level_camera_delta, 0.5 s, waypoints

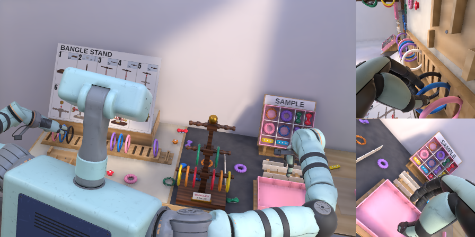R 431 867 1118, 0 100 0, 14 0 99, 38, tips 12 14 104, 18 65 106, 3 65 105. L -368 1004 1427, 23 70 68, -97 10 23, 12, tips 13 -27 105, 18 -52 106, 3 -51 106. Base. Camera 1801, 5 53 84, 100 -9 0

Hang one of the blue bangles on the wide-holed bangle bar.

R500500499500500500501t500500500i500500500m500500500 L500499500500500500488t500490498i500507499m500506499 B500500500
